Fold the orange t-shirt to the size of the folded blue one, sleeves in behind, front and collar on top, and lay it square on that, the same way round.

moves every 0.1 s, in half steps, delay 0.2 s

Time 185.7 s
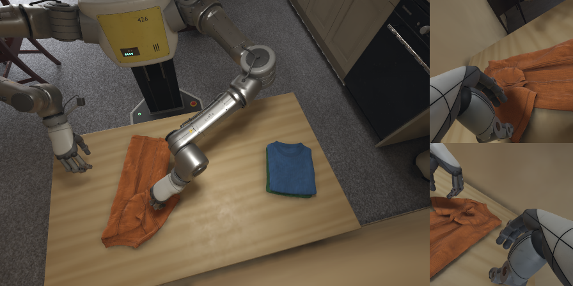C563 R390683326511599491520489403043t514521634i525581635m507581635r489582631e307590371 L459703298498600499585503553039t514477634i525422635m507421635r489422632e534629377

R492516534506520497500 L503532500
R493516533506518497500 L501530501499498499500
R494514531506516497500 L501526501
R497508523504510499500 L501516501
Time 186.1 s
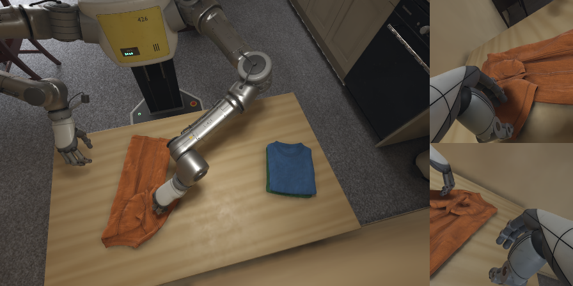C563 R388687333513599494504494400043t514521634i525581635m507581635r489582631e307592370 L459710296498600499584502555039t514477634i525422635m507421635r489422632e533634376

L500504503
R501500501
hold
hold
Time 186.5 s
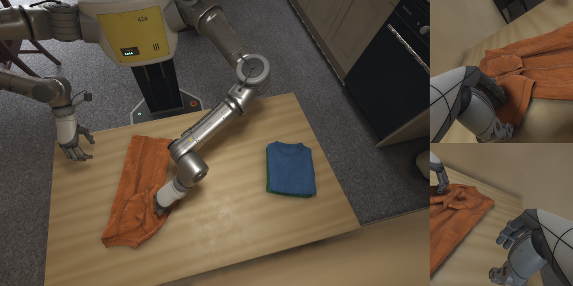C563 R387689338514599496496496400043t514521634i525581635m507581635r489582631e308593368 L459713296498600498583502556039t514477634i525422635m507421635r489422632e532636376

hold
Lt500497500i500502500m500503500r500502500
Lt501493499m500502500r500505500
Lt501486497i499506499m500504499r500505500
Lt502482496i499508499m500504499r500504500
Lt501483496i499509498m500505499r500503500
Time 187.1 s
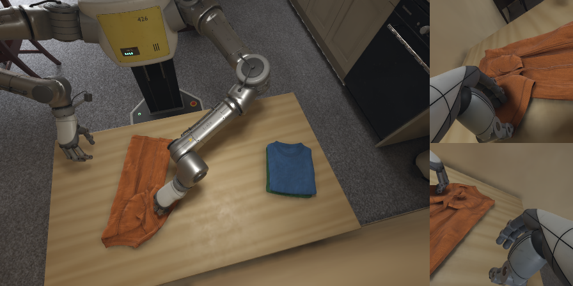C563 R387690338514599496496497400043t514521634i525581635m507581635r489582631e308593368 L459713296499600499583502556036t514475634i525424635m507423635r489424632e532636376

Lt500488497i499508498m500505499r500503500
Lt499493498i500506498m500505499r500504500
Lt499495499i500505499m500504499r500504500
Lt499497499m500503500r500503500
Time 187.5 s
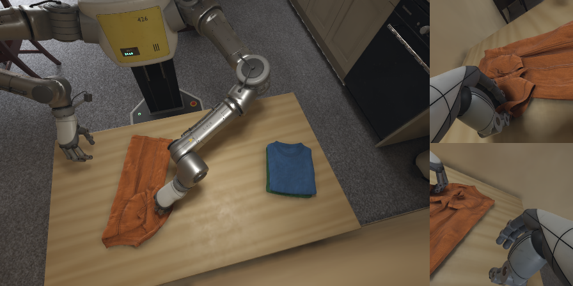C563 R387690337514599496496497400043t514521634i525581635m507581635r489582631e308593368 L459714296498600498583502556008t518456630i524433633m507429634r489429631e532636376

Lt499496499i500504500m500503500r500503500
Lt499496499
Lt499495499i500505499m500503500r500502500
Lt499494499i499505499m500503500r500503500
Lt499494498i499506499
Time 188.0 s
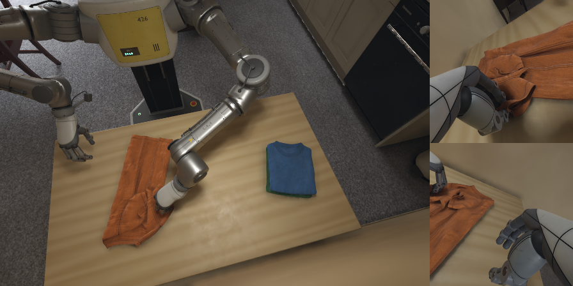C563 R387690338514599496496497400043t514521634i525581635m507581635r489582631e308593368 L459714296498600498583502556001t518452630i524437633m507434633r489434631e532636376

Lt499493497i499507498m500503499r500503500
Lt500493497m500503499
Lt500492497r500502500
Lt500492497i499507498
Lt500492497i499508498
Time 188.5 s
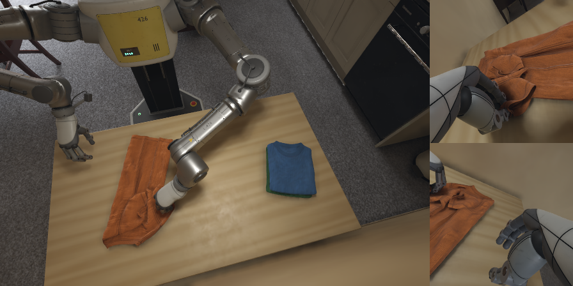C563 R387690338514599496496497400043t514521634i525581635m507581635r489582631e308593368 L459714296498600498583502556000t518452631i524437634m507437633r489439632e532636376

Lt500492497m499503500
Lt500491497r500501500
Lt500491496i499508497
Lt500490496i499509497m500503499r500502500
Lt500490496
Lt500490496
L501500501t500490496
L501492499499502501500t500490496
L503480497497506503500t500490496
L504472493496508501500t500490496
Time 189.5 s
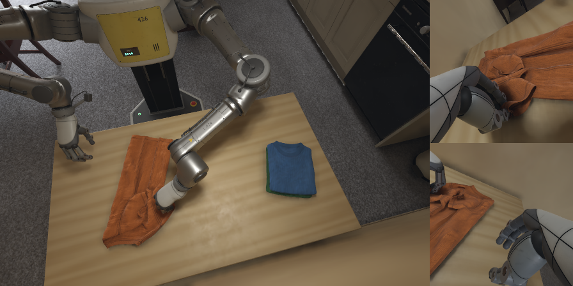C563 R387690338514599496496497400043t514521634i525581635m507581635r489582631e308593368 L459714296498600498583502556000t518452631i524437635m506439634r489441632e532636376

L504470490494508503500t500490496
L503470489494510503500t500490496
L503470486494510503500t500490496
L499470484494510503500t500490496m500503499e489498494
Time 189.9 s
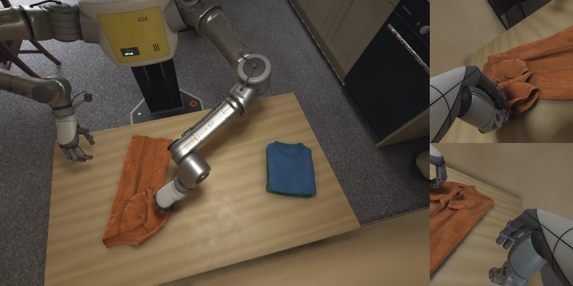C563 R387690338514599496496497400043t514521634i525581635m507581635r489582631e308593368 L460709294496600496586506551000t518452631i524437635m506439634r489441632e533636377

L497468483494512503500t500490496
L493466482493512504500t500490496
L490468482493512504500t500490496i499510497
L491466480493512504500t500490496
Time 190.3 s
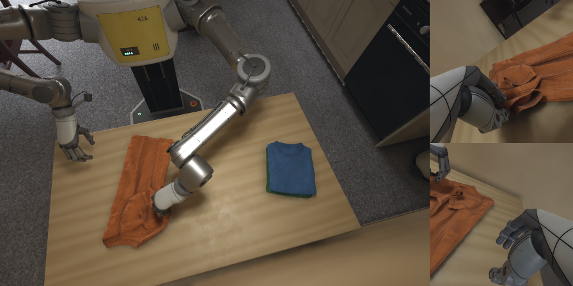C563 R387689337514599496496497400043t514521634i525581635m507581635r489582631e308593368 L459702290494599492590509543000t518452631i524437635m506439634r489441632e531635376

L489466480494512506500t500489496
L480470483494512506500t500489496r500501500
L472474486493514504500t500489496m500503499
L469476489493514504500t500489496i498510496
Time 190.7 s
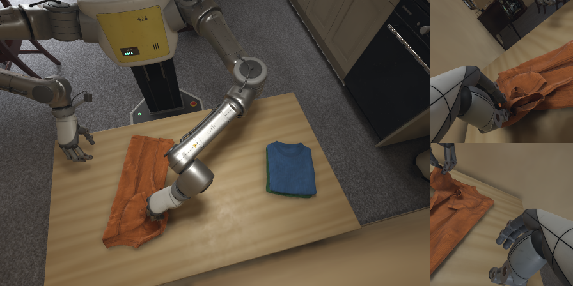C563 R387690338514599496496497400043t514521634i525581635m507581635r489582631e308593368 L457695285489599488593515534000t518452631i525438635m506439634r489441632e528637374

L467478490494514506500t500489496i498511496m500504499r500501500
L466486495494512506500t500488495
L460494500494512506500t500488495
L459500504493514504500t501488495m500504498e467514490
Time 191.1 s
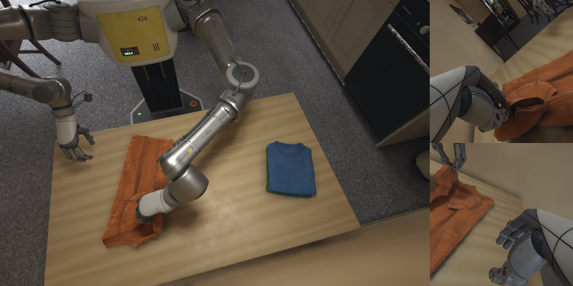C563 R387690338514599496496497400043t514521634i525581635m507581635r489582631e308593368 L450690281484598485595519523000t518452632i524437635m506439634r489442632e521638370

L463504506493514504500t501488495e467512487
L465508507494514506500t501488495e467518490
L468516507496512507500t501488495e469528494
L469520509496512507500t501488495e467526493
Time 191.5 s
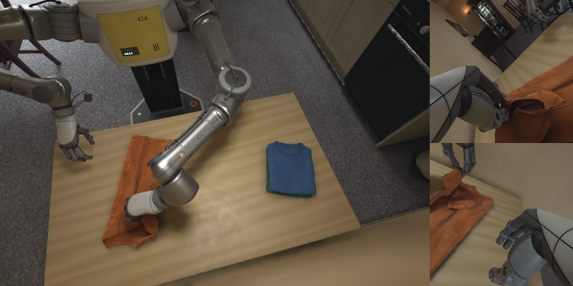C563 R387690338514599496496497400043t514521634i525581635m507581635r489582631e308593368 L441691281479596482596524512000t518452632i524437635m506440635r489443632e515641368

L472520506494512506500t501488495
L475520506494512506500t501488495
L476522507497512506500t501488495
L479520507497510506500t501488495
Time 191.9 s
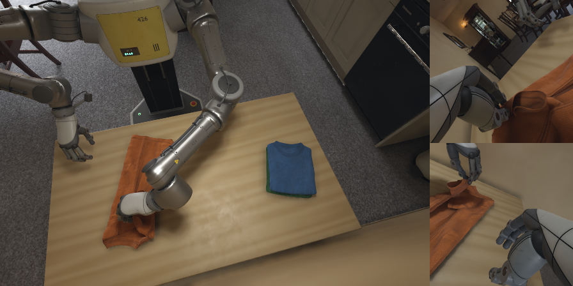C563 R387690337514599496496497400043t514521634i525581635m507581635r489582631e308593368 L433695282473594481596528502000t518452632i524437635m506440635r489443632e509645367

L479518507496510504500t501488495
L482516507497508503500t501488495
L484514504497508503500t501488495
L490508504t501488495
